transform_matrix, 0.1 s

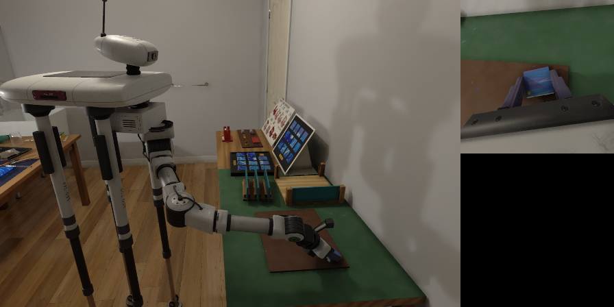R 938 -160 23, 61 43 -66, 57 -82 0, 49. Base. Camera 781 -1004 725, -21 90 -38, 97 22 -2
matrix: 0.548 0.569 0.613 0.938 0.376 -0.823 0.427 -0.160 0.747 -0.003 -0.665 0.023; gripper: 0.049
base: 0.000 0.000 0.000

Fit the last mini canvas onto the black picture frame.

matrix: 0.547 0.570 0.613 0.938 0.377 -0.822 0.427 -0.160 0.747 -0.002 -0.665 0.037; gripper: 0.039
